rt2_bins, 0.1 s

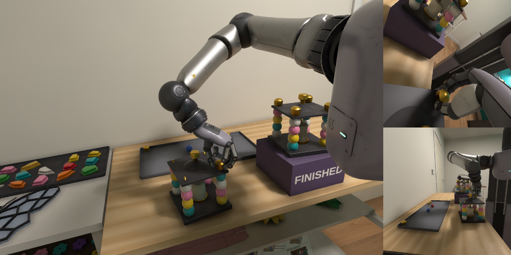R 306 -163 952, 0 0 -100, -100 8 0, 17, tips 11 23 104, 19 54 105, 5 53 105, -8 36 47. Base. Camera 255 316 1239, 22 -91 -36, -98 -20 -9

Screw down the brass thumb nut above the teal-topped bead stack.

0 128 128 128 128 128 91 246 128 128 128 128 128 128 128 128 128 128 128 128 128 128 128
